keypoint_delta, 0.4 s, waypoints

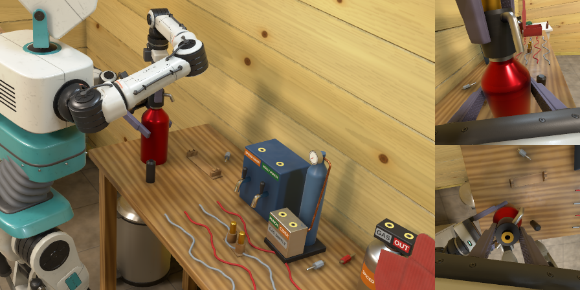R -125 885 1880, 0 100 0, 26 0 -96, 52. L -116 1007 1873, 73 34 -59, -63 0 -77, 93. Base. Camera 1131, 4 49 87, 100 -9 0

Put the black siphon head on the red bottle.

R500500500553500477447501524 L500500500512500513489500486 B500500500
